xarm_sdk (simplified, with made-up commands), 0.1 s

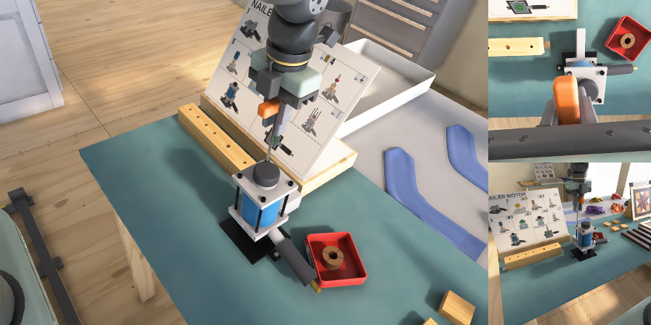R 567 -22 1094, 0 0 -100, 6 -100 0, 19. Camera 200 -342 1474, 49 51 -71, 78 -62 9
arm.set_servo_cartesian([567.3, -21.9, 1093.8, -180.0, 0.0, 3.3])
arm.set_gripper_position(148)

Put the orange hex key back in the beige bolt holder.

arm.set_servo_cartesian([569.7, -17.4, 1108.8, -180.0, 0.0, 3.5])
arm.set_gripper_position(0)
